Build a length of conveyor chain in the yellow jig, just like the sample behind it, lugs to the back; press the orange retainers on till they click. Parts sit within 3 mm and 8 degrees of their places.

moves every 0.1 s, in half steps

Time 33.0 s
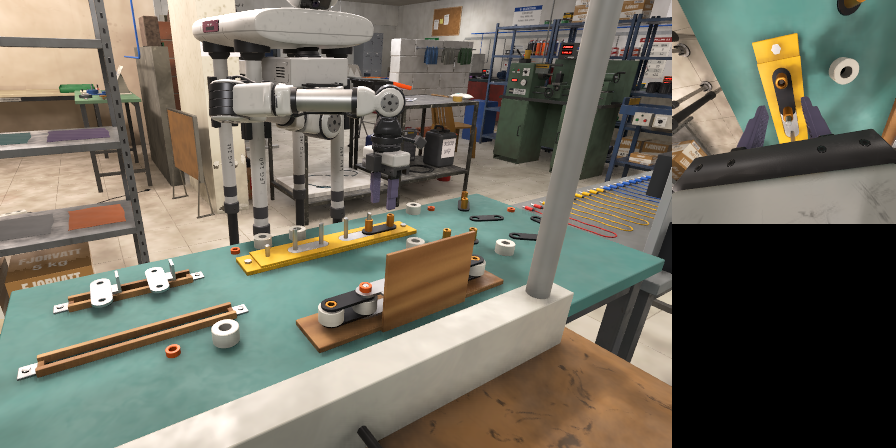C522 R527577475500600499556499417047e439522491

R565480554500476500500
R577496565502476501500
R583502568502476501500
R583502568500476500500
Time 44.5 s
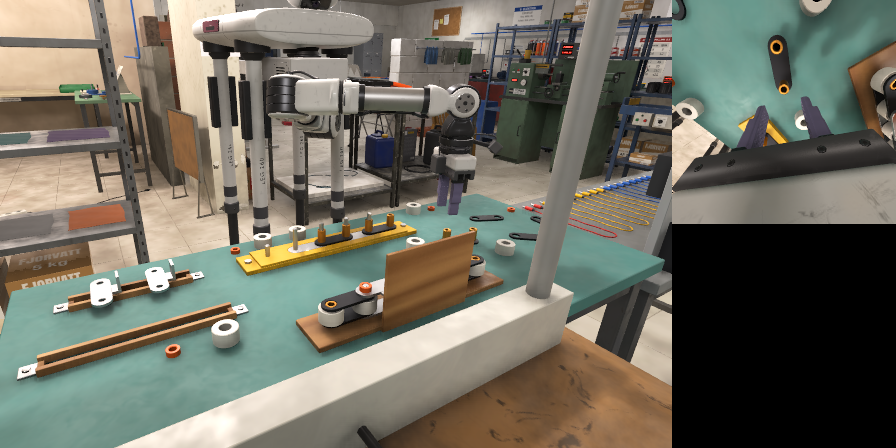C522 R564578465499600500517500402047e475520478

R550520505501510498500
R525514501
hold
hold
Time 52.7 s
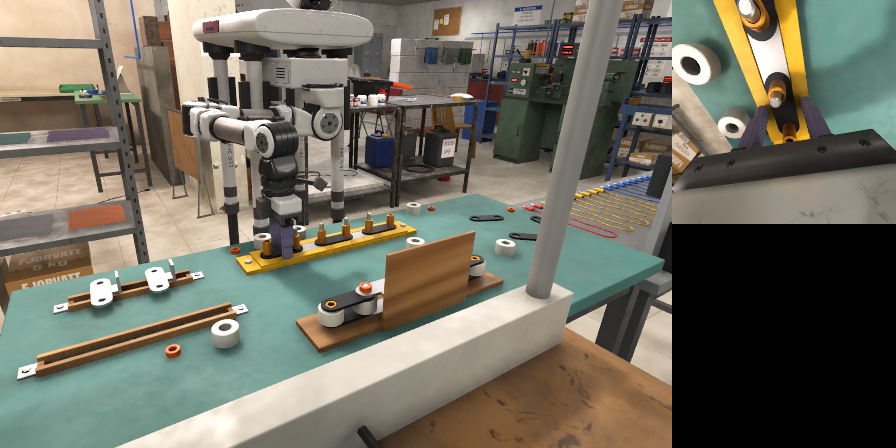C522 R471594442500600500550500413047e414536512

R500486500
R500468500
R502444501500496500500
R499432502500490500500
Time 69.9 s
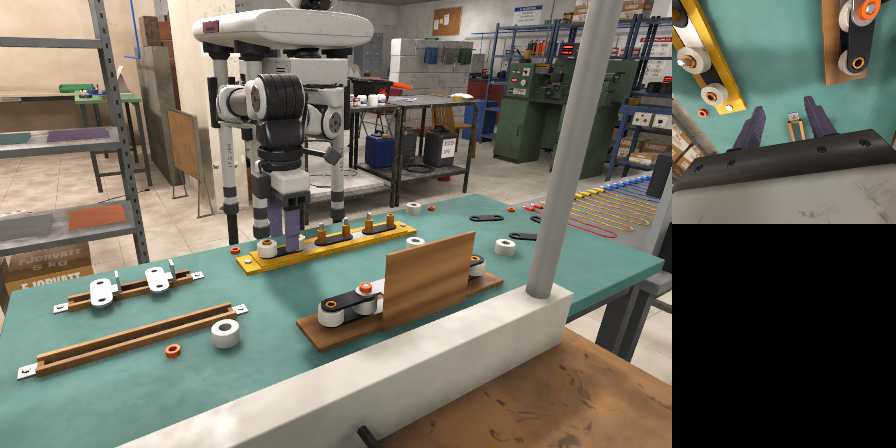C522 R477572404500600501550501414055e443526488

R499514470
hold
hold
hold
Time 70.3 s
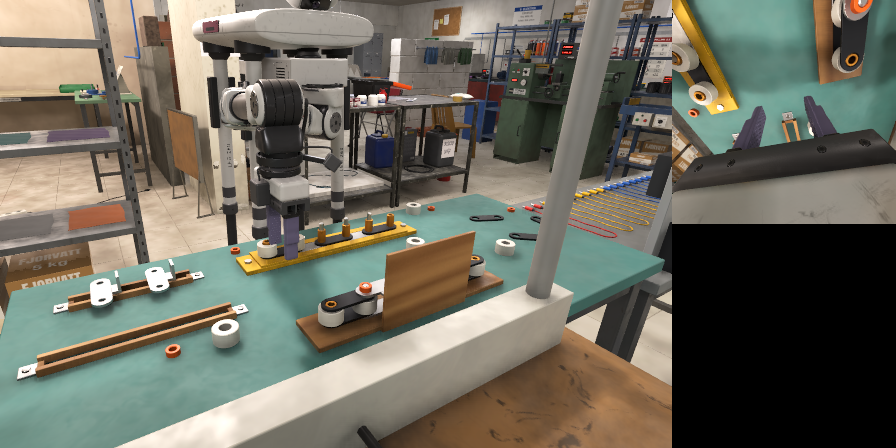C522 R477574402500600501550501414055e446527486

hold
hold
B501498500
B503492500
B506483500
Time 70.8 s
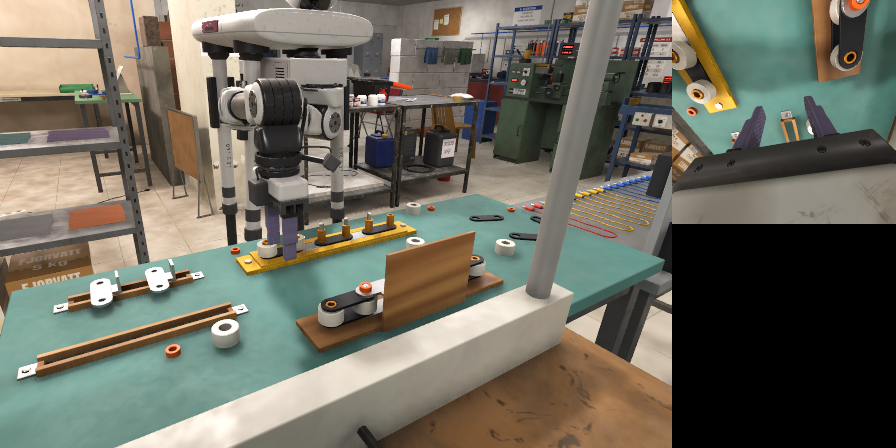C522 R476573400500600500550500414055e446527485

B509475500
B512468500
B514464500
B514463500
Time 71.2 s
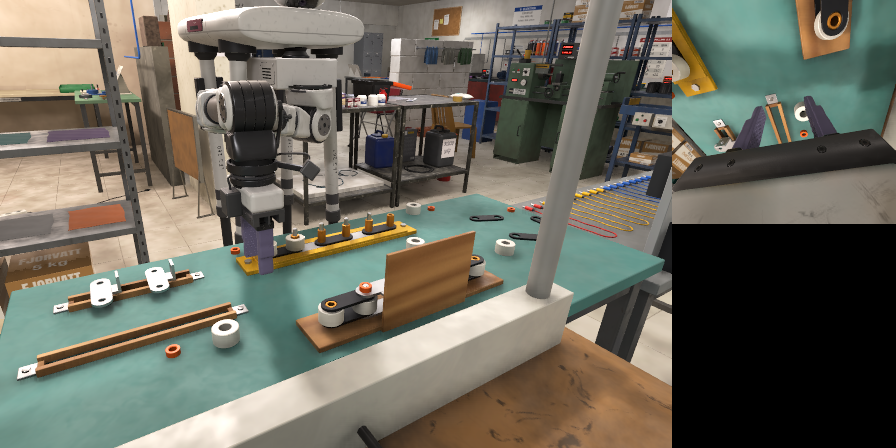C522 R467574388500600500550500414055e438527474

B514464500
B512467500
B510473500
B507480499
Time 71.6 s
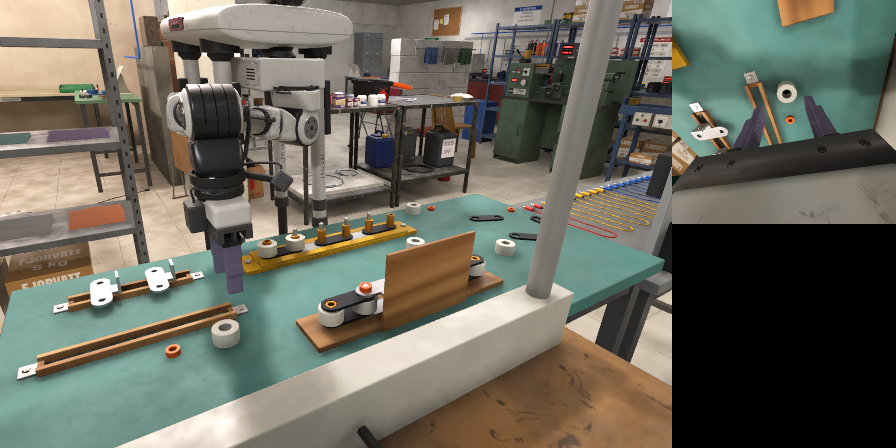C522 R459574376500600500550501414055e430527461

B504489499
hold
hold
hold
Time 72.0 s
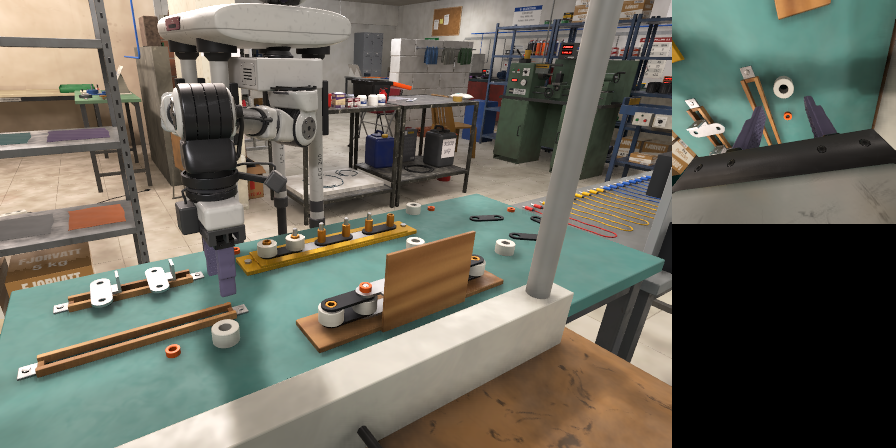C522 R458573375500600500550500414055e428527459

hold
hold
hold
hold
R500514500
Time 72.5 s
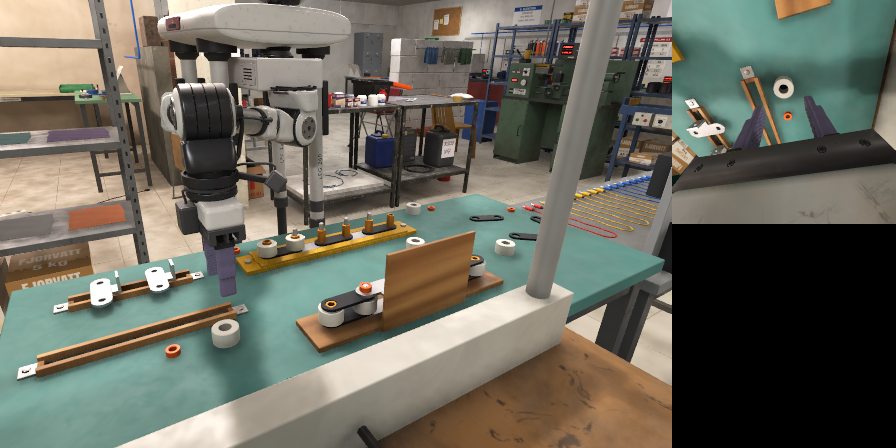C522 R458574375500600500550500414055e428527459

R498532499
R498558499
R496578499
R497584501
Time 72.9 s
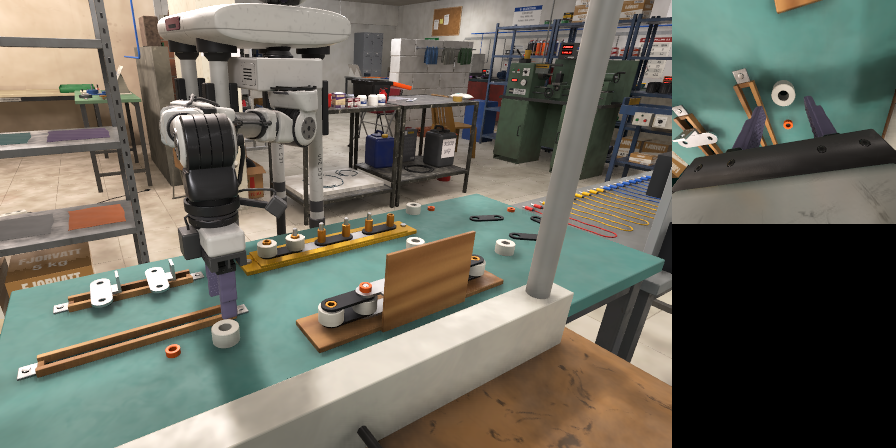C522 R458585375500600501550501414055e426532459

R498572499
R500550500
R500530500
R500512500
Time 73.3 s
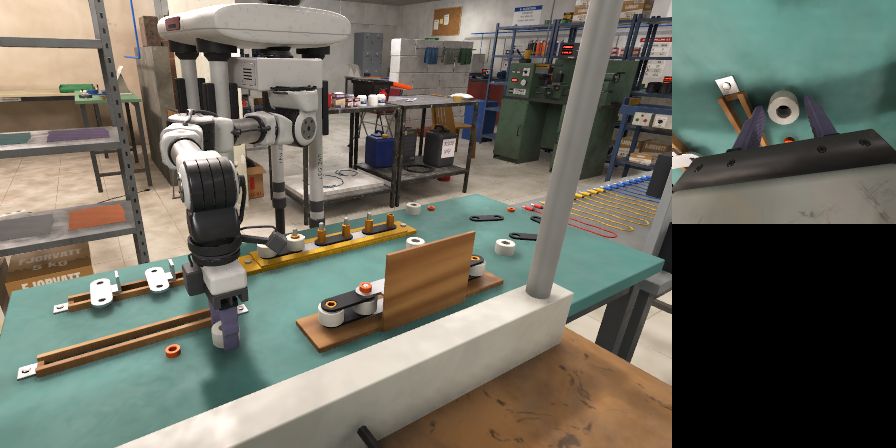C522 R458596375500600500550501414055e425538459

R500504500
hold
R500500500500500500460
R500500500500500500460
R500500500500500500460
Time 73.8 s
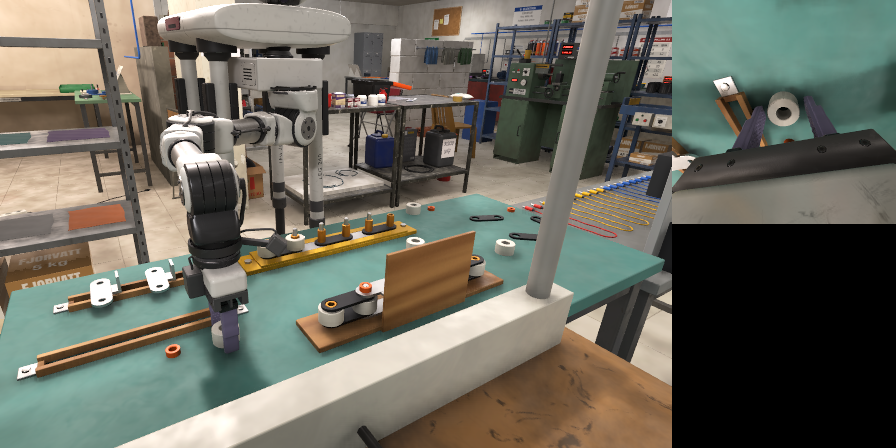C522 R458597375500600500550500414050e425538459

hold
R500500500500500500460
R500500500500500500490
R500500500500500500490
R500500500500500500490
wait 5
R500484500
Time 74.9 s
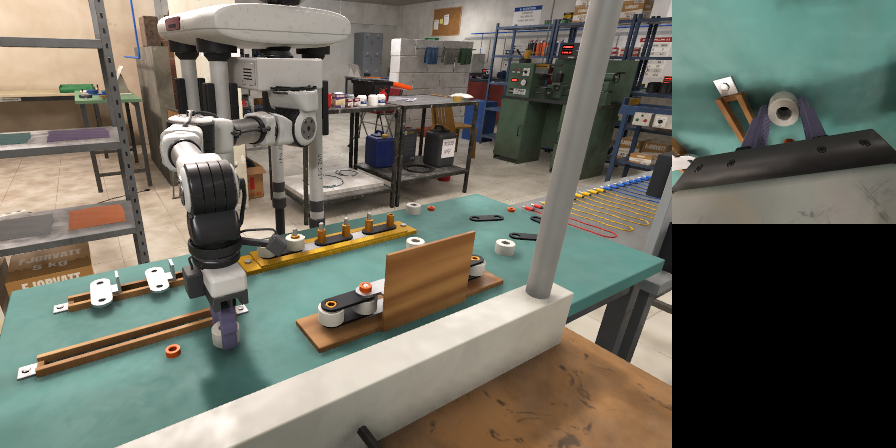C522 R458597375500600500550500414039e425538459

R500466500
R500436504
R506416513
R515416534
